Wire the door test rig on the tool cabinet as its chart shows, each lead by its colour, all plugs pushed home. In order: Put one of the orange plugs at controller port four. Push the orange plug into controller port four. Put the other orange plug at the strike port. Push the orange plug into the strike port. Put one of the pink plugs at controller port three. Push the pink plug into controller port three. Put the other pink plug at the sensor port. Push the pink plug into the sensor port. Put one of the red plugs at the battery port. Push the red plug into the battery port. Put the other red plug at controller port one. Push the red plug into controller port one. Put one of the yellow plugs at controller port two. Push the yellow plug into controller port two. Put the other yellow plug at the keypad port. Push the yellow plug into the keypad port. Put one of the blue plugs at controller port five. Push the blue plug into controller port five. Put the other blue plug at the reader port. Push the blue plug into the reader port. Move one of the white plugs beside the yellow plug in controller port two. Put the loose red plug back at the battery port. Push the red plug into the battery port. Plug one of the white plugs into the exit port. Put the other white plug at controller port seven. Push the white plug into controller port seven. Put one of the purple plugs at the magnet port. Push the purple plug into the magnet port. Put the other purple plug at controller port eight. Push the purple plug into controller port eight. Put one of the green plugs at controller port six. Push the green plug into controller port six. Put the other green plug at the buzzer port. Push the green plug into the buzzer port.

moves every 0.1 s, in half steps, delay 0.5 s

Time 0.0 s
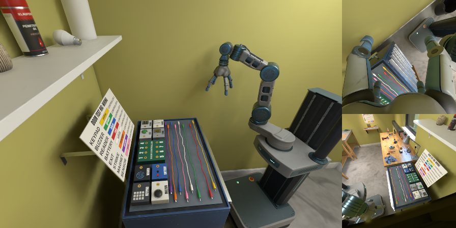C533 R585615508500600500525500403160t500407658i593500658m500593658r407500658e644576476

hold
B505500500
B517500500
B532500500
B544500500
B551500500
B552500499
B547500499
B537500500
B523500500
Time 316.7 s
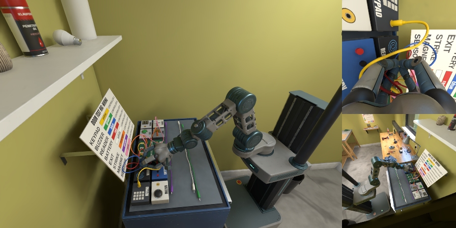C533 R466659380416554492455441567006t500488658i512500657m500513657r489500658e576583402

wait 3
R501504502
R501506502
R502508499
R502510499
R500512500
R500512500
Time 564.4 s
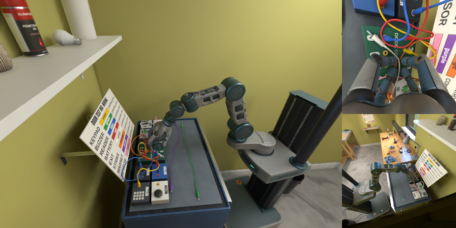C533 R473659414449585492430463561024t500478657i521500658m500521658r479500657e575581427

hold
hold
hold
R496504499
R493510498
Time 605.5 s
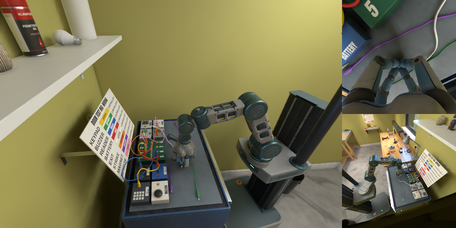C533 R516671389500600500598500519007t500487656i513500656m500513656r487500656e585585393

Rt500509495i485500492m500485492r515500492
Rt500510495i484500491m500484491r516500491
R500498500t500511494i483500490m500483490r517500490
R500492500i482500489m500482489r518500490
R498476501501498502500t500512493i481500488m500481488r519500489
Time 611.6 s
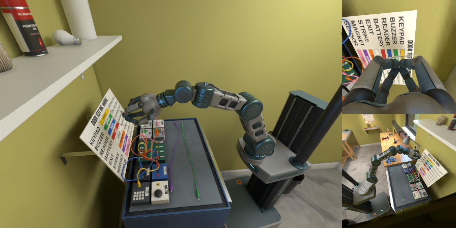C533 R453592388410544505473436572006t500487656i513500656m500513656r487500656e580585393

R502542522
R502556529
R501566535e514498506
R502570537
R505568540
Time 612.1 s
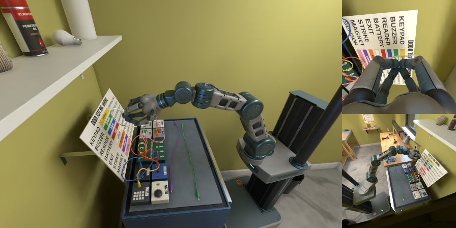C533 R453594389410544505473436572006t500487656i513500656m500513656r487500656e580585393

R509566545
R512562551
R520554550
R534542547
R548532538
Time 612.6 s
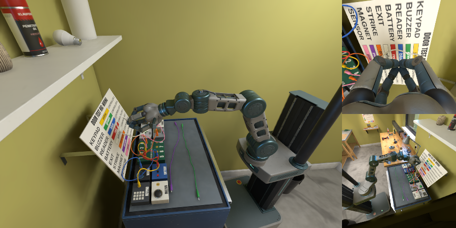C533 R454610397410544505473436572006t500487656i513500656m500513656r487500656e584584395

R562520528
R571516522
R571520515
R564530513
R551544511
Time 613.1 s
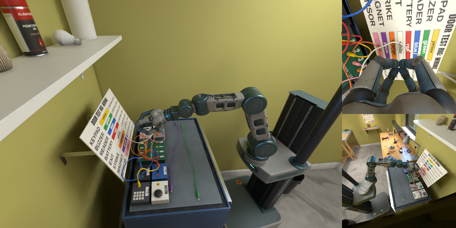C533 R459624410410543505473436572006t500487656i513500656m500513656r487500656e587582400

R537556506
R522560504
R509560502
R500556500
R496548501
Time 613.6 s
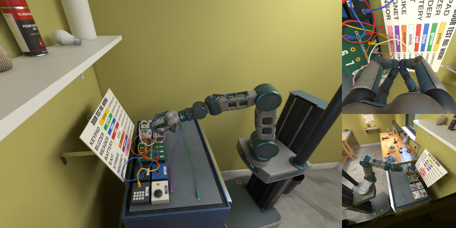C533 R477631415410543505473436572006t500487656i513500656m500513656r487500656e601578399

R496536501
R498524501
hold
hold
R500500500
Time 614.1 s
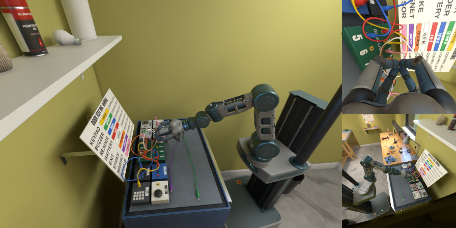C533 R480646415410544505473436572006t500487656i513500656m500513656r487500656e599579400

hold
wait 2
R498506501
R494514502
R490524501
R488528501
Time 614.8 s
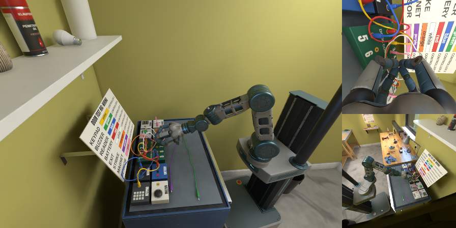C533 R480650415410544505473436572006t500487656i513500656m500513656r487500656e596580401

R488526501
R492520500
R496510501
hold
hold
hold
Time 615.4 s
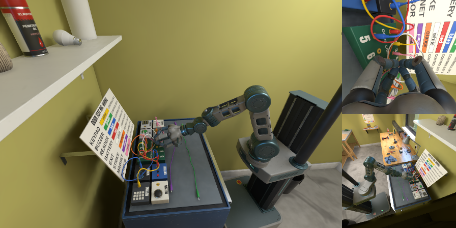C533 R478654415410544505473436572006t500487656i513500656m500513656r487500656e592581402

hold
R502504499
R504510499499498498500
R504512499
R504512501
R506510498
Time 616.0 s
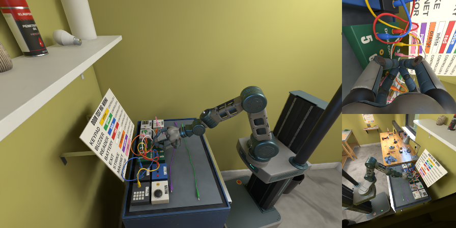C533 R477657416410544505473436572006t500487656i513500656m500513656r487500656e590582403

R506508498
R502506499
hold
hold
hold
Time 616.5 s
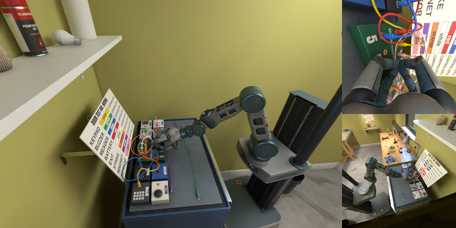C533 R478660416410544504472437572006t500487656i513500656m500513656r487500656e589583403

hold
hold
hold
Rt500496500i475500483m500475483r497500498
Rt500494500r493500500
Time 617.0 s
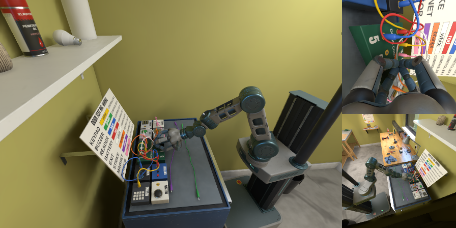C533 R478660415410544504472436572006t500487656i513500656m500513656r487500656e589583403

Rt500492500
Rt500495501r492500501
Rt500501500r498500500
Rt500504500r502500500
hold
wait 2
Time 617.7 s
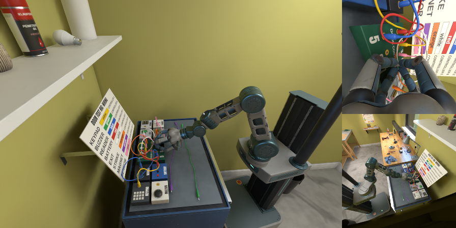C533 R478660415410544504472437572012t500481656i513500656m500513656r482500656e589583403

hold
R504500499
R506498500501500498500
R510496499501500496500
R514496498499500496500
R515496500499500496500
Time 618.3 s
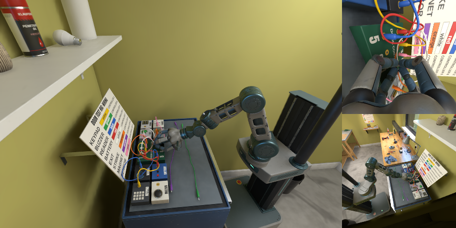C533 R478660415410544504472437572009t500484656i513500656m500513656r483500656e589583403

R515496500500500494500
R512498499
R510498499
R504500501499500498500
hold
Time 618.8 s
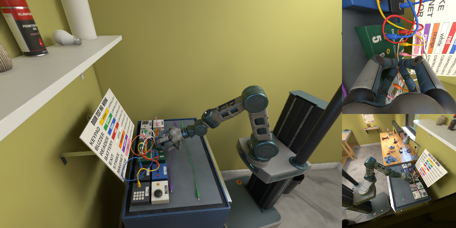C533 R481659415411546504470437572009t500484656i513500656m500513656r483500656e591582403

hold
hold
Rt500506502r507500500
hold
Rt500505501r507500500
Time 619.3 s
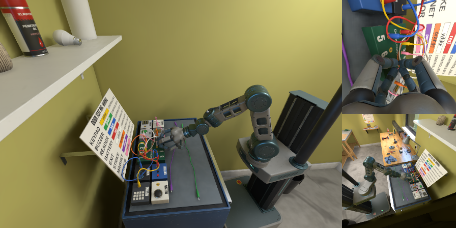C533 R483659415413549504468438572009t500484656i513500656m500513656r483500656e594581402

Rr505500501
Rr503500501
hold
hold
hold
hold
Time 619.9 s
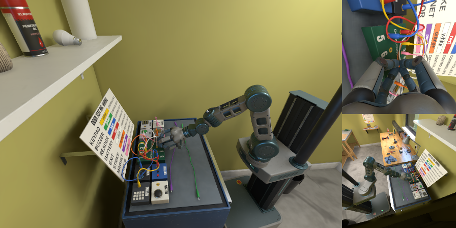C533 R483659415413549504468438572005t500489658i513500656m500513656r488500657e594581402

hold
hold
R500502500
hold
R500504500
hold
R500506500
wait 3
R500506500
hold
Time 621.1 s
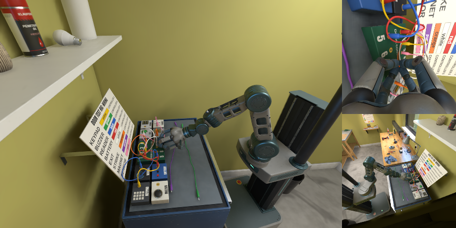C533 R483659415413549504469438572005t500489658i513500656m500513656r488500658e593581402

R501508502
hold
R501508502
R500510500
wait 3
Ri481500488m500481488r502500499
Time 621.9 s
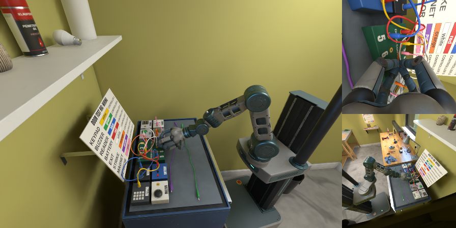C533 R483660415412548504469438572005t500489658i513500656m500512656r488500658e593581402

Rt500501500i493500497m500493497r501500500
Rt500499500i501500500m500501500r499500500
Rt500497500i503500500m500503500r496500500
R500502500t500495500i506500500m500506500r494500500
R500498500t500487499i513500500m500513500r487500499
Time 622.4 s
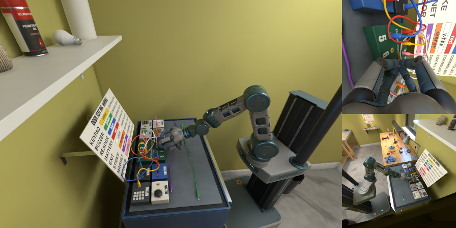C533 R483660415413548504469438572005t500489658i513500656m500512656r488500658e593581402

Rt500489499i509500501m500509501r490500499
Rm500506501
Rt500498500
hold
hold
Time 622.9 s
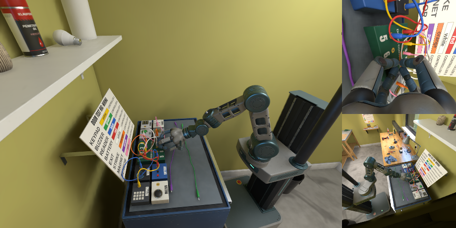C533 R483661415413549504468438572013t500485659i517500656m500516656r484500658e593581402

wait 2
R502494499
R502488499499500498500
R498486501499500490500
R494488500499500482500
R490492501497500468500
R485494500498500455500
R480494503498500447500
